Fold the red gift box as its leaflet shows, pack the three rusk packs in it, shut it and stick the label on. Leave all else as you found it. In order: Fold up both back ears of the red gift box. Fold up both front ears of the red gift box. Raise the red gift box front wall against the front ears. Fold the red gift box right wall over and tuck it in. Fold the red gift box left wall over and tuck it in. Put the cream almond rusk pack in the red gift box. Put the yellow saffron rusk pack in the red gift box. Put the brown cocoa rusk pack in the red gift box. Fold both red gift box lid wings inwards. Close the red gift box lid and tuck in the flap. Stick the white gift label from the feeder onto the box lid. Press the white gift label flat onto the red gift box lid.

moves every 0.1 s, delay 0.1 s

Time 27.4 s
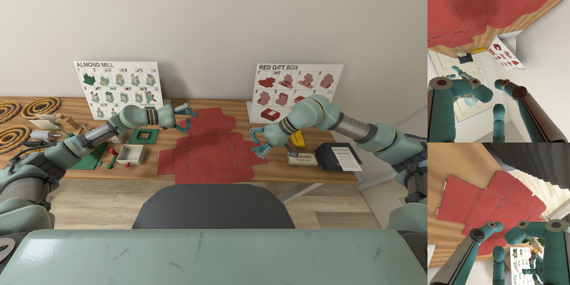C555 R543623328453588500413454482010t500500646i517509609m484509609e627575286 L479609358590532530461527588009t500500647i516491609m483491609e381587286 E500555

L484514481474504513500e497483508
L483510482474502513500e498484508
L482508483474498514500e498483508
L481506485475496515500e498482508
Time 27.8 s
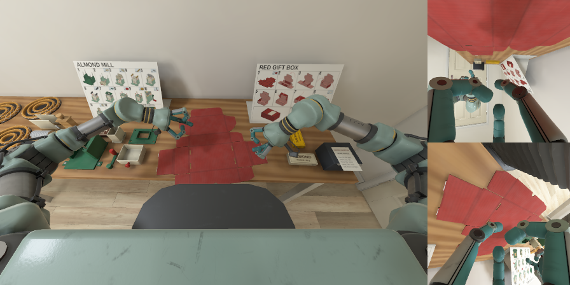C555 R543623328453588500413454482010t500500646i517509609m484509609e627575286 L473615351584552513458548577009t500500647i516491609m483491609e380581288 E500555

L480503488477493515500e499484508
L480502491480492515500e500485508
L481500493482491514500e500486507
L482500494484490513500e501487507
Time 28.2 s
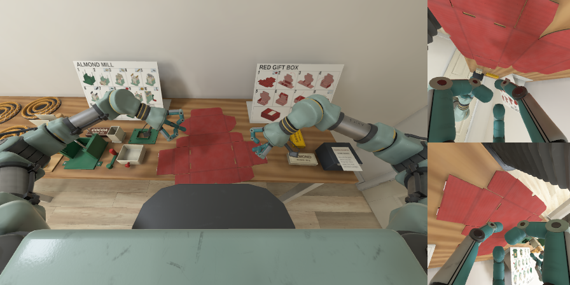C555 R543623328453588500413454482010t500500646i517509609m484509609e627575286 L467616348574567506444556561009t500500647i516491609m483491609e379577289 E500555

L482499494486490513500e500489505
L483498495488489512500
L483497496489489511500
L484497497490489510500
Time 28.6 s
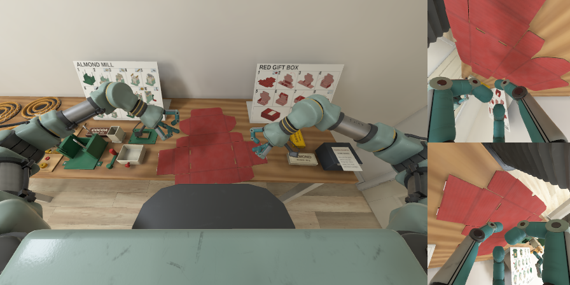C555 R543623328453588500413454482010t500500646i517509609m484509609e627575286 L460617346563578502429556543009t500500647i516491609m483491609e378572291 E500555

L485497498491490509500
L487497498493491509500
L489497498494492508500e502495504
L490497498495493506500e501497502
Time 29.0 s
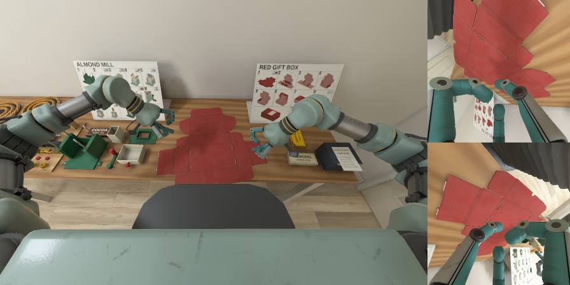C555 R543623328453588500413454482010t500500646i517509609m484509609e627575286 L454616346552585500418550526009t500500647i516491609m483491609e378568292 E500555

L492497499496494505500e502498503
L493498499497495504500e501498502
L495498499498496503500e502498503
L497498498499497502500e501500501
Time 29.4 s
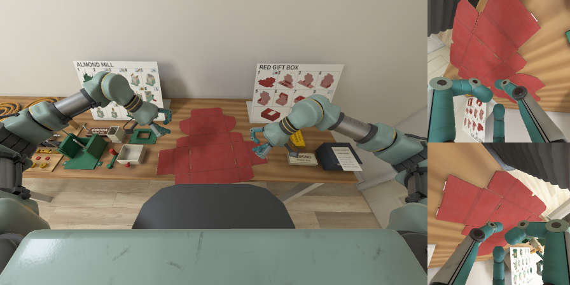C555 R543623328453588500413454482010t500500646i517509609m484509609e627575286 L451616346548588500414547519009t500500647i516491609m483491609e378567292 E500555

hold
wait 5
L500498498
hold
hold
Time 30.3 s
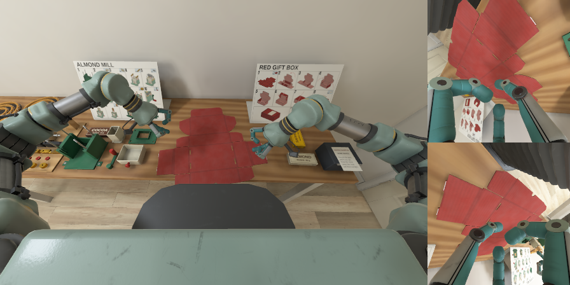C555 R543623328453588500413454482010t500500646i517509609m484509609e627575286 L451616345547588500413546517009t500500647i516491609m483491609e377567291 E500555

hold
R506517493499502499500 L498516502499499501500
R511535486497505498500 L497534505498497501500
R516550480496507497500 L496550507497496502500
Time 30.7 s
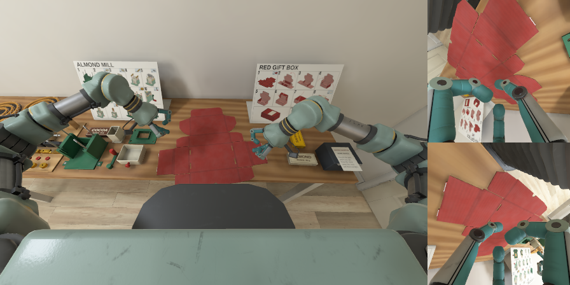C555 R544626327453589500413454484010t500500646i517509609m484509609e628575286 L451618346547589500413546516009t500500647i516491609m483491609e378567292 E500555

R516551480497507498500 L495551508498495502500
R513545484498505498500 L495551508498495502500
R509538489498504499500 L495550507498496502500
R503529494499502499500 L497543504498497501500
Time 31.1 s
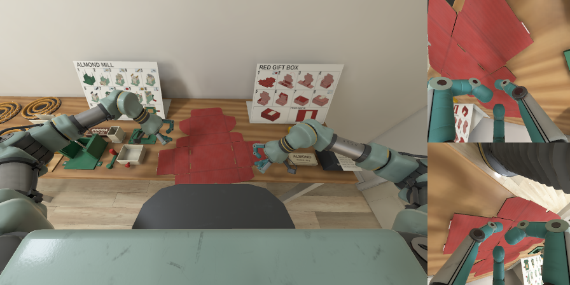C555 R549645321456590500411456493010t500500646i517509609m484509609e630583277 L449639349545589499411544509009t500500647i516491609m483491609e382577292 E500555

R500523498 L498533502
R499514499 L499524500
L500519499
Rt500497502 L500512499
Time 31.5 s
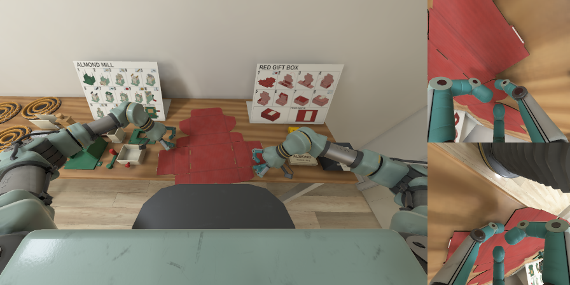C555 R549651321456590500410456494012t500504644i517509609m484509609e629585276 L448650350544590499411544508009t500500647i516491609m483491609e384583292 E500555

Rt500495503
hold
Rt500494504 Lt500505502
Rt500493504
Rt500492505 Lt500506503
Rt500491505 Lt500507504
Rt500490505
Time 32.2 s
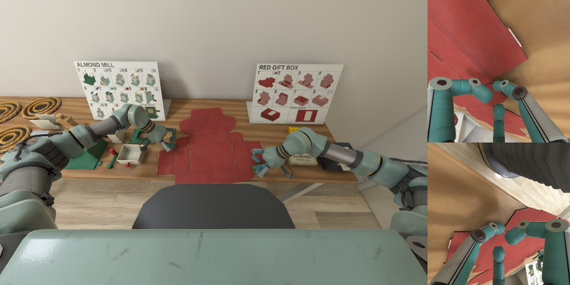C555 R549651321456590500410456494012t500503645i517509609m484509609e629585277 L448651350544590499411544508011t500497645i516491609m483491609e385583293 E500555

R498500500t500490506 L503499497t500508504
R497498502t500489506 L504498498t500508505
R498498506t500489506 L508498504t500508505
R501500510 L510499514t500507504
R504501514t500490505 L514501526
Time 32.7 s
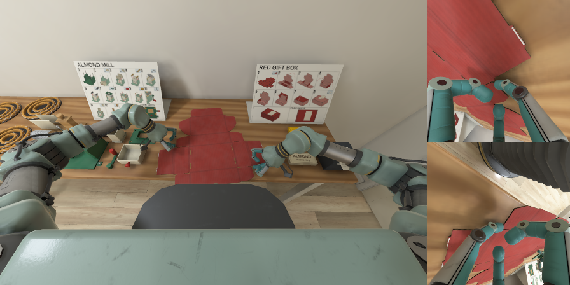C555 R549650322456590500410456494010t500501647i517509609m484509609e628586278 L450650351544590499411544508009t500500647i516491609m483491609e386583295 E500555

R507501517 L515501534
R508501519 L517501538
R508501519 L517501538
R507501516t500490504 L515501534
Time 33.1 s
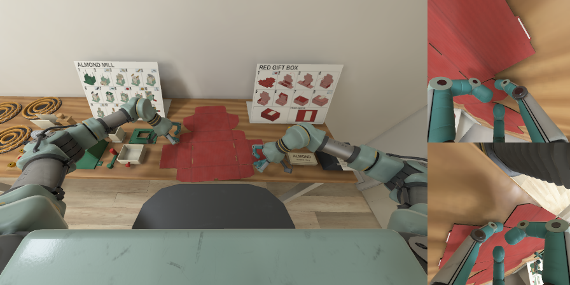C555 R551650328456590500410456494010t500501647i517509609m484509609e627585280 L454650363544590499411544507009t500500647i516491609m483491609e397583304 E500555

R506501514 L513501528
L508501517
R502499504t500490505 L504499508
R502490500t500490505 L500489503
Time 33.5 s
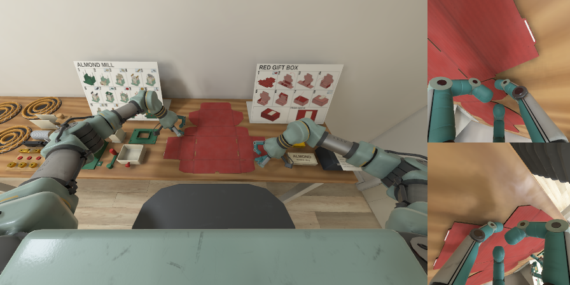C555 R552650332456590500410456494010t500500646i517509609m484509609e626585281 L458650372544590499411544507009t500500647i516491609m483491609e404582309 E500555

R503480501 L498480503
R504479518500500501500 L495477503501499499500
R503484537t500502499 L495481501501500496500t500497498
R503491553500500503500t500508496 L494487500500500495500t500495497
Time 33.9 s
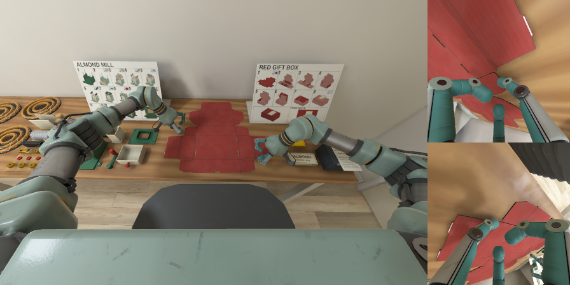C555 R554645334456590500411456494016t500491651i517509609m484509609e626582283 L457645373545589500411545507013t500506650i516491609m483491609e402579308 E500555

R501494558t500508496 L495490500500500494500
R502495559501500503500t500505497 L496494500t500497499
R502495559501500503500
R503494558501500503500
